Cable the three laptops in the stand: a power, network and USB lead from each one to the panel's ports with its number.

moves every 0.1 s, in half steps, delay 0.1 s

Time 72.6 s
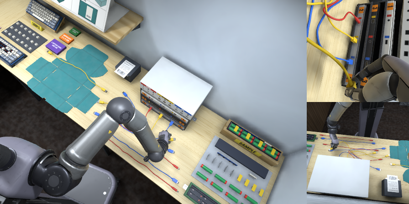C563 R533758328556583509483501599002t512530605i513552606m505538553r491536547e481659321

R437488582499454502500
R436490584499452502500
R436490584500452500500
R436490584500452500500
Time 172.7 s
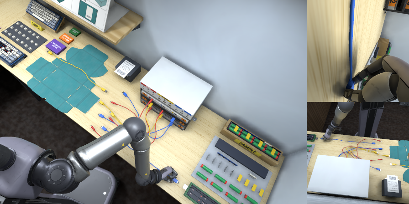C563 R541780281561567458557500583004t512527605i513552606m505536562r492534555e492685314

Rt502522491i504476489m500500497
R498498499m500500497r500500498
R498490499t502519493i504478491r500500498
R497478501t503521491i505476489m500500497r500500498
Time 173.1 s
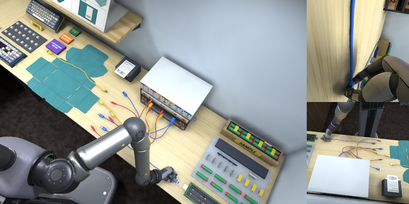C563 R541780281561567458557500582003t512529604i513551606m505536557r492534552e492685314

R498462504t502515495i503482493r500500498
R494452511500494500500t502509497i501488496m500500498r500500498
R490448522500482500500m500500498r500501498
R485448535500470500500t502510497r500501498
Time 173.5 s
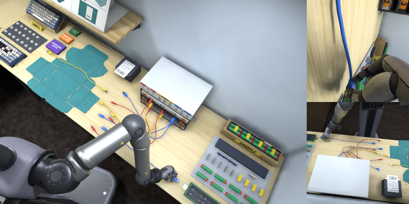C563 R541774282562567459555500583004t512528604i513551606m505537555r492534549e491680315

R482446549500462500500m500501498
R478446561500456500500
R476448569501454498500r500501499
R474452572501452498500
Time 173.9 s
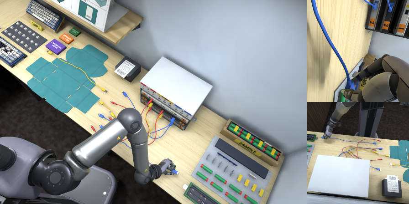C563 R538766291569567473536500593004t513527605i513551606m505537553r492535548e488674318

R474456572500452500500
R475458575500452500500
R474462577500452500500
R475464580500452500500
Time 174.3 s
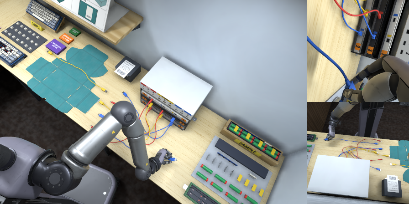C563 R535758304574567493509500600005t513527605i513551606m505538553r492536547e483669322

R474468581500452500500
R474468581500452500500
R475470584500452500500
R475470584500452500500
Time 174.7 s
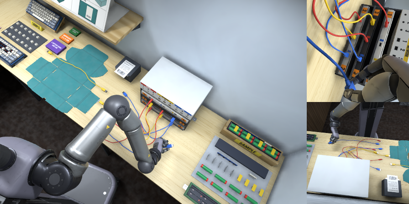C563 R531753318573567514481500598005t513527605i513550606m505538553r492536547e477665326

R475472584500452500500
R475472584500452500500
R475470584503452499500
R475470584503452499500
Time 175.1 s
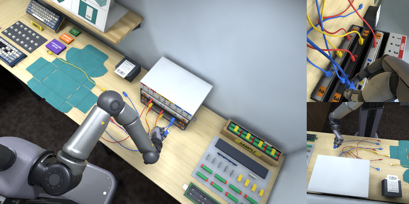C563 R527749333566567533455501589005t513527605i513550606m505538553r492536547e472663329

R476470585502452501500
R477470583500452500500
R477468579500454500500
R480470569500458500500
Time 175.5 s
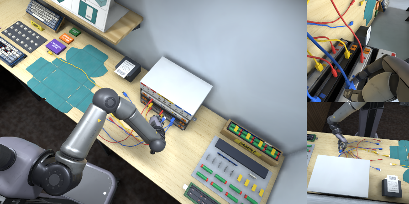C563 R523744346556567549434500575005t513527605i513550606m505538553r492536547e468662331

R483474557500466500500
R488482539500476500500
R493488521
hold
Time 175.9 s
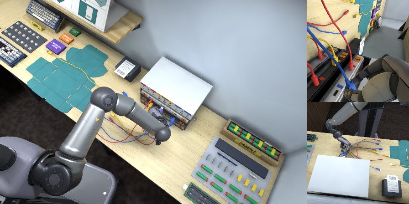C563 R520740357544567560419500559005t513527605i513550606m505538553r492536547e466661332

R496496503
hold
hold
R501506503494500503500
R503516506486500508500
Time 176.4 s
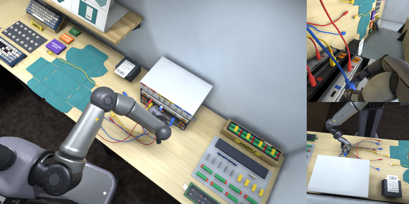C563 R520740358543567560419500558005t513527605i513550606m505538553r492536547e466661332

R506528510479500514500
R508534511474500518500
R507534513474500518500
R506530510475500516500
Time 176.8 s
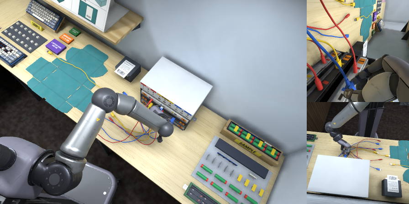C563 R520743359539574555418500558005t513527605i513550606m505538553r492536547e467664332

R504522509482500513500
R504514509486500508500
R505508512493500505500t500512496
R507502513
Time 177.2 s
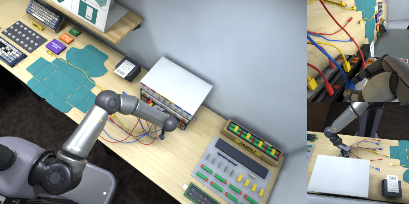C563 R522749361532584544418500558005t513527605i513550606m505538553r492536547e468668332

R504500509
hold
hold
hold
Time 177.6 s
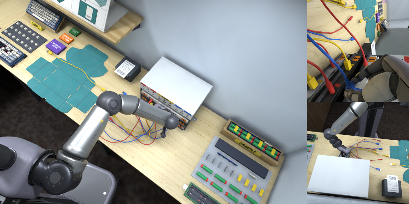C563 R523750363530585542418500558004t512527604i513551606m505538553r492536547e469670332

hold
R497496501
R499496502
R500496504
hold
R502498505
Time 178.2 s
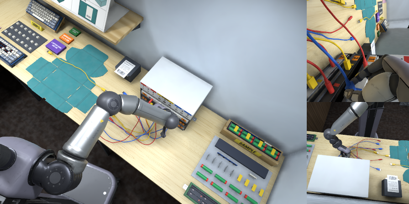C563 R523749363530585542418500558004t512527604i513551606m505538553r492536547e469670332

R502496505
R502496505
Rt501514496i502487496
Rt502516495i503484494
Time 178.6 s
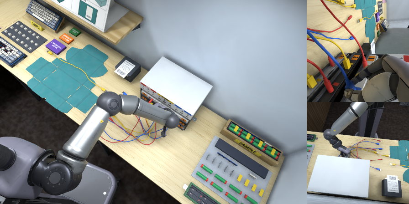C563 R523749364530585542418500558004t513527604i513551606m505538553r492536547e470670332

Rt501518494i503482493
Rt501520493i503480492
Rt501522491i504478490
Rt502523490i503477489
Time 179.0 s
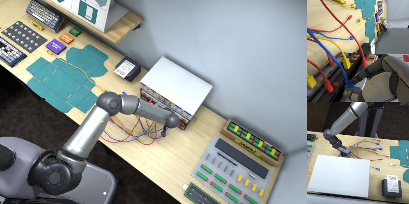C563 R523749364530585542418500558004t513527604i515550606m505538553r492536547e470670332

R496498503
Rt502523491i501478490
hold
hold
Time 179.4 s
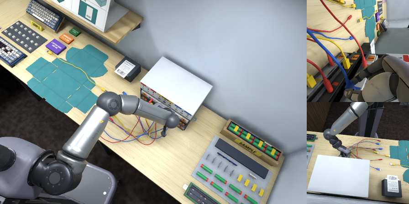C563 R523749364530585542418500558004t513527604i513550605m505537553r492536547e470670332

hold
hold
R500498504
R502498505501500498500t504529487i505473486
R500498504508500493500t504530485i505472484
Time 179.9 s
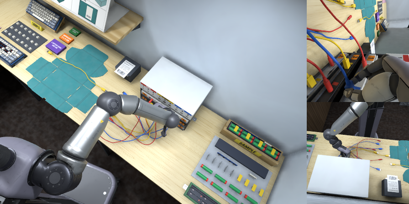C563 R523749364530585542418500558004t513527604i514550606m505537553r492536547e470670332

R501500503518498487500i505471484
R501500503525498484500t503530485
R503500504527498480500
R504500505527498480500
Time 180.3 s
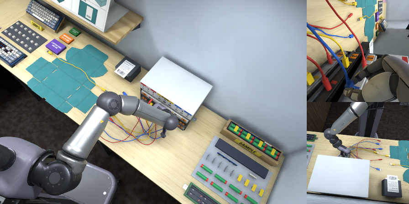C563 R523749364533582547418500557003t514528604i514550606m505537553r492536547e470669332

R503500506527498480500
R505498507519498485500
hold
hold
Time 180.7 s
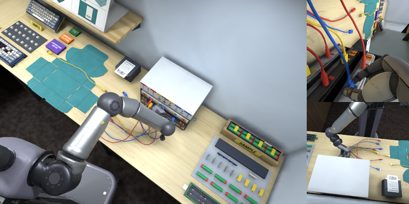C563 R524749364540570559417500556003t515528604i514550606m505537553r492536547e471670331

hold
hold
R504500509503498499500t502533483i506468481
R508500511t502533482i506467480
R510498515503496499500
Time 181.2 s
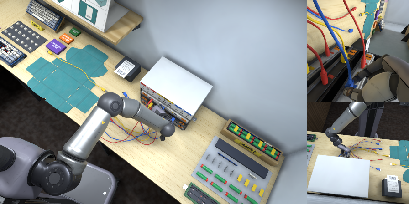C563 R524749364541568561417500556003t515528604i514550606m505537553r492536547e471670331

R512498516501496498500
R512498516501494498500
R512498516
R512500516
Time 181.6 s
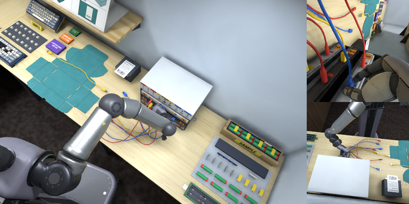C563 R525749365540567562415500553002t516529604i514550606m505537553r492536547e472671330

hold
hold
hold
R502502505t499531483i507465479
R498504499t499525489i505472486
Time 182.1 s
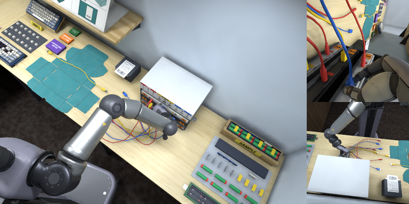C563 R525749366539567563415500552002t516530604i514551606m505537553r492536547e473671330

R496504498t499509497i501490497
Rt501499500i500501500
Rt501498500i500502500
Rt501497500i500503500
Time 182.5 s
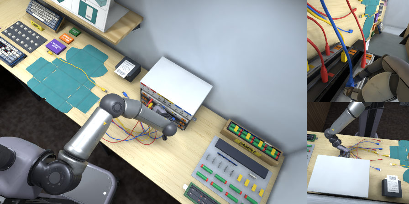C563 R525749365539567563415500553003t515529604i513552606m505537553r492536547e472671330

Rt501496500i501503500
Rt499495500i500504499m500499504r500499504
Rt498496500i500503499m500500505
Rt497498500i499501499m500500506r500500505
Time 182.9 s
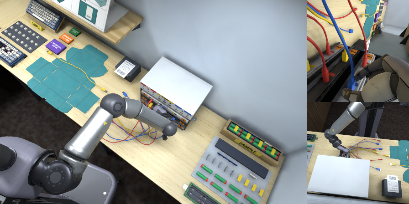C563 R525749366539567563415500553010t516524604i513556606m505537553r492536547e472671330

Rm500500505r500499505
R498496499m500500504r500499504
R496492498m500499503r500499503
R496484495m500500502
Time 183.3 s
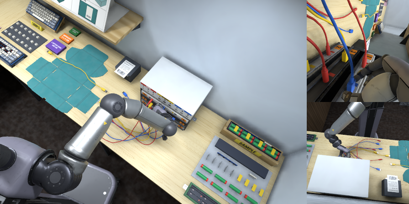C563 R525749365539567563415500553012t513522604i513557605m505537560r492534554e472671330

R491476491r500500501
R489468487
R485462482m500500501
R479458475t499499500i500501500
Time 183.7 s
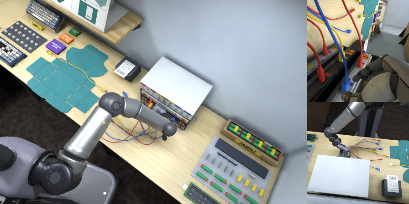C563 R524746364539567563415500553012t513522604i513557605m505536562r492534555e471668331

R468462467
R455466462499502502500
R443470455499504502500
R434470450497506501500
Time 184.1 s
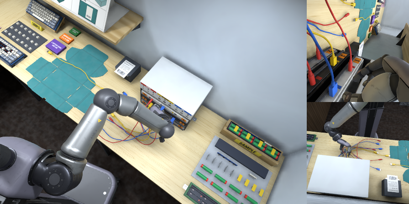C563 R520740360539567563415500553013t513521604i513558605m505536562r492534555e467662331

R437472452
R447476460499504502500
R467484473
hold
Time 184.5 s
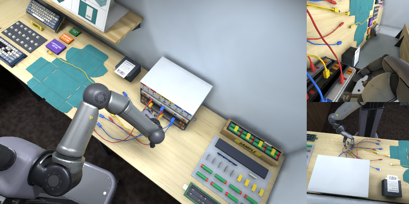C563 R510736352541568561417500556013t512521604i513558605m505536562r492534555e460656332

hold
hold
hold
B501501504
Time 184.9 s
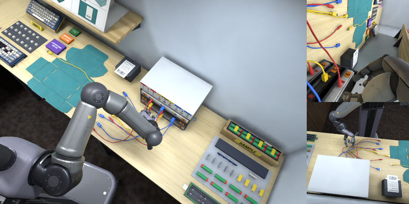C563 R508735350541568561417500556013t512521604i513558605m505536562r492534555e460654332

B503506517
B506512535
B509518550
B510521559
